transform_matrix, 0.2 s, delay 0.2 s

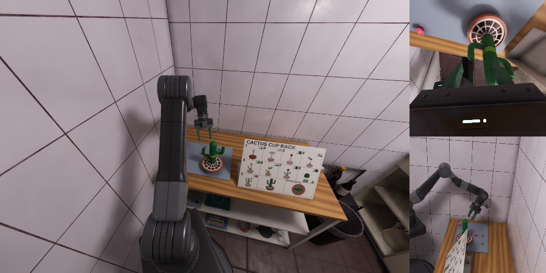R 484 -335 978, -45 11 -88, -25 -97 0, 61. Camera -91 -41 1542, 68 -34 -65, -45 -89 0
matrix: 0.856 -0.253 -0.452 0.484 -0.225 -0.967 0.115 -0.335 -0.466 0.004 -0.885 0.978; gripper: 0.061

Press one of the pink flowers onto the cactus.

matrix: 0.762 -0.577 -0.295 0.513 -0.540 -0.817 0.203 -0.251 -0.358 0.004 -0.934 0.936; gripper: 0.047
